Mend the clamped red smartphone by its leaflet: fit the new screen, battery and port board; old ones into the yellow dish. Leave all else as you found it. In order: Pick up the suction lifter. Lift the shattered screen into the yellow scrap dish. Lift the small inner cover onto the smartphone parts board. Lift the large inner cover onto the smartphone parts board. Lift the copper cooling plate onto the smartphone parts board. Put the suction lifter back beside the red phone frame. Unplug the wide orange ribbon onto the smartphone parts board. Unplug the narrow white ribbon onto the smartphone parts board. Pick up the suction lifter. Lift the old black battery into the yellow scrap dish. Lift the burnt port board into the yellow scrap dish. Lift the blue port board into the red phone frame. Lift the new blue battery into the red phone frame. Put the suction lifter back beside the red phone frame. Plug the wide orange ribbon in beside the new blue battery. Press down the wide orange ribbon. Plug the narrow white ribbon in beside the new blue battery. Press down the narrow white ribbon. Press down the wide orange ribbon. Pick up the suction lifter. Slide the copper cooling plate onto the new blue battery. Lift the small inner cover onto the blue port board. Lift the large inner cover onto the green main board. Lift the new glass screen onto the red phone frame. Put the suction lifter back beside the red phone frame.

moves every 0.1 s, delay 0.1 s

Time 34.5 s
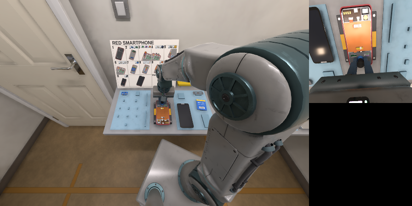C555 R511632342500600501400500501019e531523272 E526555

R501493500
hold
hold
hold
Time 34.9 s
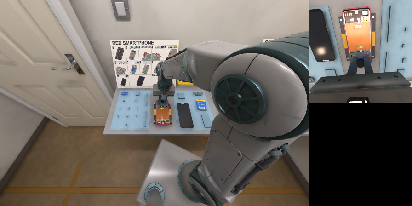C555 R511629342500600501400500501019e532522271 E526555

R503497502
R509494505
R521494512
R532497519
R542499525
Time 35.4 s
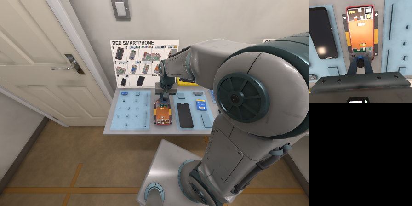C555 R516627345500600501400500501019e533522272 E526555

R547500528
R547502527
R543504525
R535510520
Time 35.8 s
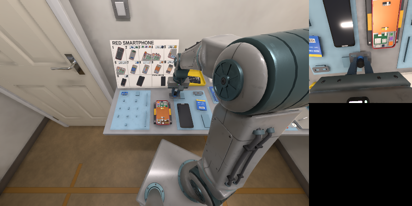C555 R534628355499600500400499501019e535524279 E526555

R525515515
R513518509
R505516503
R501512500
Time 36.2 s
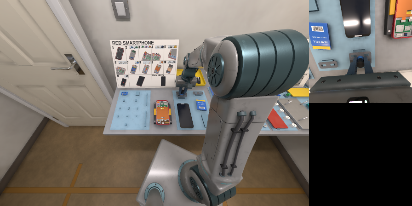C555 R545633362500600500400500501019e537528288 E526555

R500507500
R500505500
R500504500
R500504500500500504500
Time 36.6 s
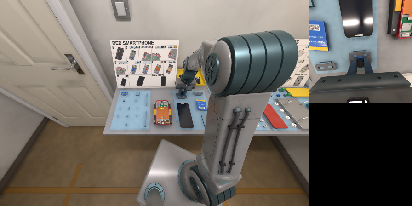C555 R545636362500600501400500501019e536529290 E526555

R500504500500500508500
R500504500500500511500
R500504500499500511500
R500504500499499511500
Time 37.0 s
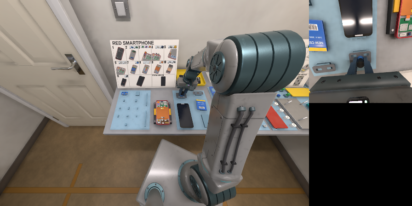C555 R545636362491600501400491501019e540528290 E526555

R500503500500500510500
R500501500500500506500
R500498500500500501500
R500495499499500492500e488498495
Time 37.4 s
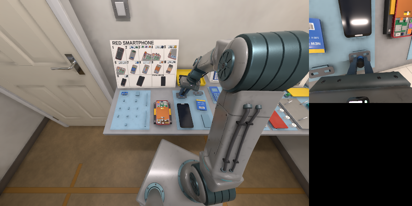C555 R545636362478597501403478501019e544529291 E526555

R499492499500500486500
R498493500500500489500
R500497501500500495500
hold
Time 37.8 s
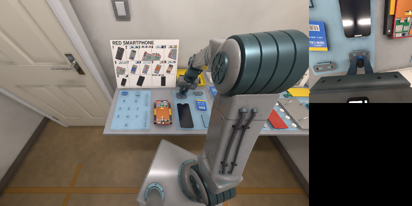C555 R545633362491600500400491501019e539528289 E526555

R500500500
R500499499
R499494498
R496489495
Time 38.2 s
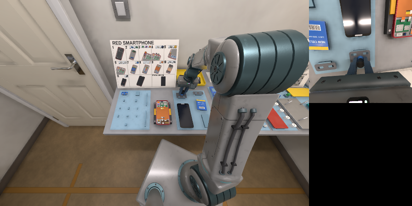C555 R545633362492600500400492501019e539528288 E526555

R488486486500500499500
R478486476500500498500
R469490467500500498500
R464496462500500498500
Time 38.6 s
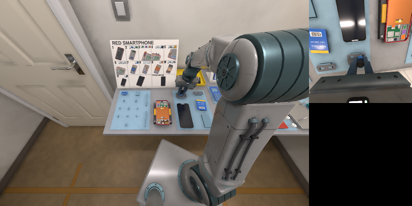C555 R540628357493600501400493501019e538525281 E526555

R463500460500500497500
R462500460500500497500
R464499461499500498500
R467500464499500498500
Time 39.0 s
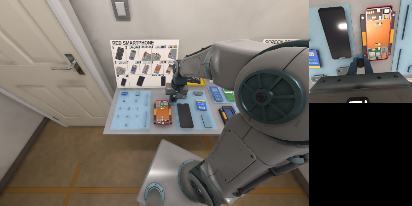C555 R525627341497600501400497501019e539520267 E526555

R472502469500500498500
R477504475
R486508485
R494512494499500500500
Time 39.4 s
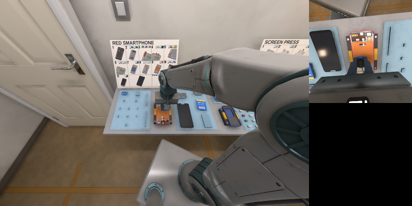C555 R513628328500600501400500501019e540519260 E526555

R499511499
R500507501
R501504500
R500504500
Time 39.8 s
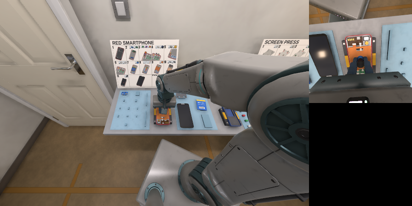C555 R511632326500600500400500501019e538519262 E526555

R500504500
hold
R500502500
R500500500
R500499500
R500497500
R500493500
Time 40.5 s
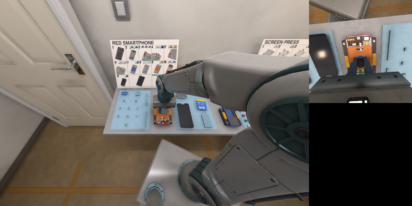C555 R511632326500600500400500501019e538519262 E526555

R500491500
R500494500
hold
hold
